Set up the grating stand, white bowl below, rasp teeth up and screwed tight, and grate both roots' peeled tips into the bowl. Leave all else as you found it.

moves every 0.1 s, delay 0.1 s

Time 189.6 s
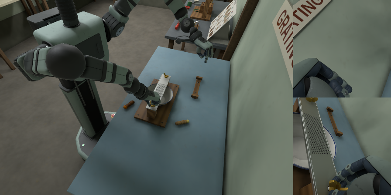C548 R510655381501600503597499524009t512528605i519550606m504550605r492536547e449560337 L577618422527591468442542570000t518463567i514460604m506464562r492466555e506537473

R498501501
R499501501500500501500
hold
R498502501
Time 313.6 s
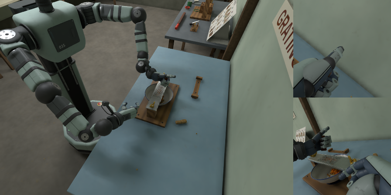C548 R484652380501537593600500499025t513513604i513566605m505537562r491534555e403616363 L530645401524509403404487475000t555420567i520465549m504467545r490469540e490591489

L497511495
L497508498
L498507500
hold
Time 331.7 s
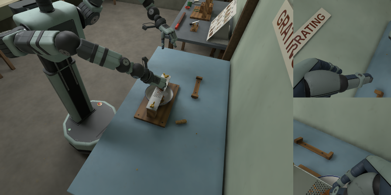C548 R523649413519585550593500464000t512533605i514543605m505537563r491534555e425580394 L535617457527590467443543570037t541485605i514412604m504459571r490461570e465536497

Rt501513495i502487495m500500497r500500497 Lt486517497m500502496r501502493
Rt502515494i503485494 Lt493507498m500501498r501501495
Rt502513495i503487494m500500497 Lt495503499
Rt501503499i501497499m500500497r500500498 Li500496499
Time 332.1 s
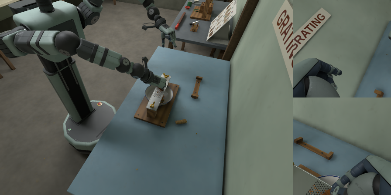C548 R523649413519585550593500464000t512534604i514541605m505537560r491534553e425580394 L535617457527590467443543570059t516510603i513415605m505463563r491466557e465536497

Rt501502499i500501500r500500498
Rt501502499m500500499r500501499
Rt501503499m500500501r500500501
Rt501504499i501501500m500500502r500500502
Ri501500500
hold
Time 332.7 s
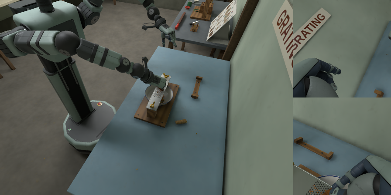C548 R523649413519585550593500464000t512532605i515540605m505537559r492534552e425580394 L535617457527590467443543570060t513510603i513412604m505463563r492466555e465536497

hold
Ri500501500
hold
R497497499 L498500499500501500500t500494501i500502500
R493481492499500499500t500494501i499511503m500500501r500500501 L495505491503509498500t500491501i500505501
R487465483497501497500t500473502i498532503m500500502r500500502 L493510482506518495500t500488501i500508501
R474466471492502494500t501461499i498546499m500500503r500500502 L491513476507523494500t500488500i500508500
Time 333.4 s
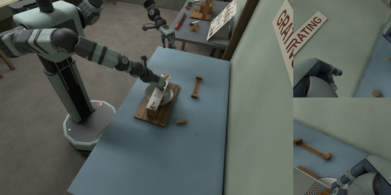C548 R522644411520585549593499464000t512530605i515545606m505537560r492534553e424577394 L534619455526591467450542576050t513504604i513418606m505463563r492466555e466537496

R462479462488502491500t501462497i499540496r500500502 L490514475507524494500t500489500i500507499
R457487458486502489500t500477496 L490514475508525494500t500489500
R456489457486502489500i500510497 L491514475508525493500t500493500i500505499
R455490457486502489500t500497499 L491514476507524493500t500495500
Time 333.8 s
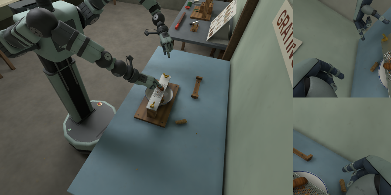C548 R507635395533589532591480463059t513490603i514587604m505537563r492534555e414557387 L531625444523592469484535592033t513490604i513426605m505463563r492466555e472544492

R456491457486503489500 L491514476507523494500i500505500
R456490457486503489500 L491514476508524494500i500505500
R457490457486503489500 L491513475508524494500i500505500
R456490457486503490500t500501500 L491514476507524494500t500494499i500507499m500500499
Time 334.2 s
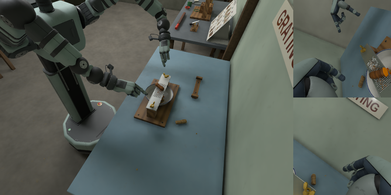C548 R490631376548587512584458466061t513489603i514588604m505537563r492534556e403547381 L527632434521593471520524595027t513487604i513432605m505463563r492466555e476552485

R456491456487503491500 L491514476507524494500t499500500i500501500
R458491456491502496500 L490514476507524494500t500501500
R459490455495502502500 L490514475508524494500i500498500
R459489456497502505500 L490514475508524493500
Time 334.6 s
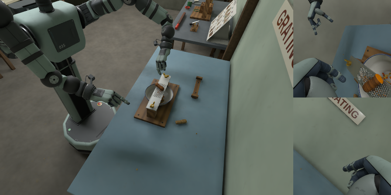C548 R472627357556583497579446471060t513490603i514588604m505537563r492534556e392544371 L524638424520595474554511583024t513486604i513435605m505463562r492466555e480562478

R459489457497502506500 L491513477507523494500
R458490456497502506500 L494508486504515496500e507526496
R460490457498503505500 Le504510502
R459489457498503505500 L498499501
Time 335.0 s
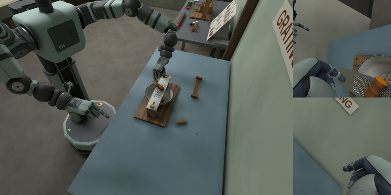C548 R454623338549587492582451470060t513490603i514588604m505537563r492534556e378540367 L521643416520595477575500567025t513487604i513434605m505463562r492466555e482573472

R459489457497502505500 L498499502500500500500
R459489456497502506500
R462490458497503505500
R475494473498502503500
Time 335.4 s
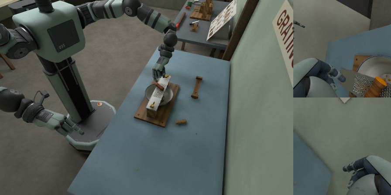C548 R437619319542590487584456469060t513490603i514588604m505537563r492534556e365538365 L521643416520595477575500566026t513487604i513434605m505463562r492466555e482573473

R490497490
hold
hold
hold
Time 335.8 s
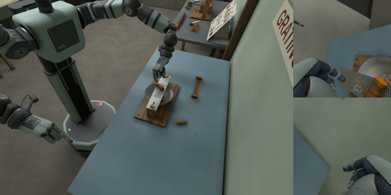C548 R432618314540590485585457468060t513490603i514588604m505537563r492534556e362538364 L521643416520595477575500567026t513487604i513434605m505463562r492466555e483573473

hold
R500500502
R501500503 L499499503
hold
hold
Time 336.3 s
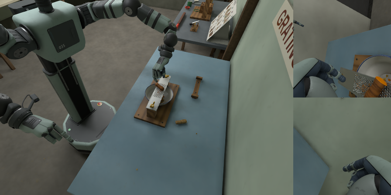C548 R433618315540590485585457468060t513490603i514588604m505537563r492534556e362538364 L521643416520595477575500567026t513487604i513434605m505463562r492466555e483573473

hold
hold
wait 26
L499514501500502500500
L500527500500503500500
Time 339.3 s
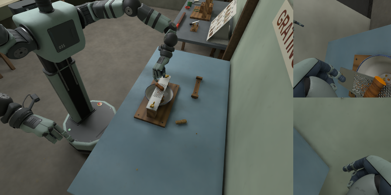C548 R433618315540590485585457468060t513490603i514588604m505537563r492534556e362538364 L521643417520595477575500567026t513487604i513434605m505463562r492466555e483573473

L500530500500503500500
L500522500
R499499502 L499517500
L499513501
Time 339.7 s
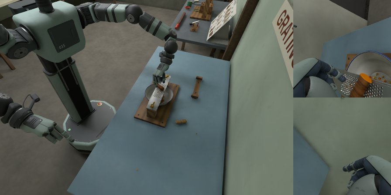C548 R433618315540590485585457468060t513490603i514588604m505537563r492534556e362538364 L522654416519595476577500564026t513487604i513434605m505463562r492466555e485583473

L498507501
L498502501
hold
hold
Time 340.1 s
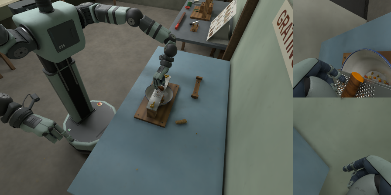C548 R433618315540590485585457468060t513490603i514588604m505537563r492534556e362538364 L522657416520595476577500564026t513487604i513434605m505463562r492466555e485587473

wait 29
L498500501t500498500i500503500
L497502501t500496500
L497502501t500499500i500501500
L497502502t500497500i500502500
Lt500495500i500504500
